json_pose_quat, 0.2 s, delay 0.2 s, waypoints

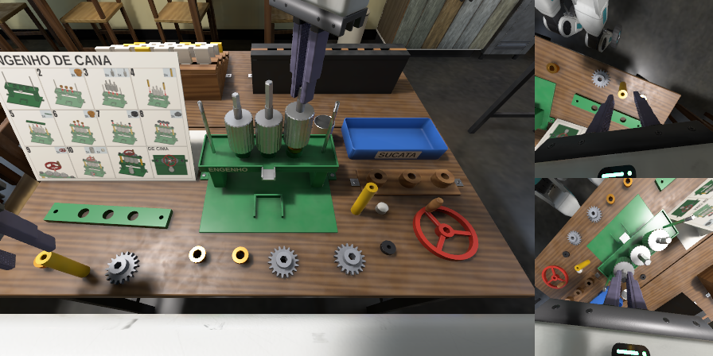R 501 -62 262, 1 0 -100, 76 65 0, 13. L 257 388 138, 0 0 -100, -50 86 0, 46. Base. Head 0 55. Camera 143 0 509, 57 0 -82, 0 -100 0
{"right": {"position": [0.501, -0.062, 0.262], "rotation": [0.003, 0.421, 0.907, -0.001], "gripper": 0.013}, "left": {"position": [0.257, 0.388, 0.138], "rotation": [0.001, 0.261, -0.965, -0.001], "gripper": 0.046}, "base": [0.000, 0.000, 0.000], "head": [0.000, 0.961]}

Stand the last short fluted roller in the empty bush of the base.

{"right": {"position": [0.500, -0.062, 0.252], "rotation": [0.000, 0.422, 0.907, 0.004], "gripper": 0.000}, "left": {"position": [0.257, 0.388, 0.139], "rotation": [0.001, 0.257, -0.967, 0.002]}}
